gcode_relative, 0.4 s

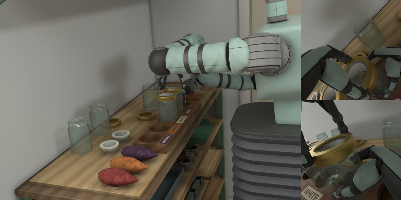R 437 -101 73, -16 90 -40, 99 17 -1, 70, tips 13 -1 105, 18 82 105, 4 82 106. L 439 -96 145, 0 0 -100, -100 -4 0, 78, tips 13 6 104, 18 -83 106, 3 -87 105. Base. Camera -17 1247 539, 37 -88 -30, -93 -36 -9

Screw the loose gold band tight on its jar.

T1 G91 G1 X0.0 Y0.0 Z0.0 A0.0 B0.0 C0.0 S55.5
T2 G91 G1 X0.4 Y0.6 Z-2.5 A-0.1 B0.0 C5.3 S59.8
T2 M100 (thumb) -0.2 -5.3 1.0
T2 M100 (index) 0.2 0.1 0.8
T2 M100 (middle) 0.0 1.1 0.0
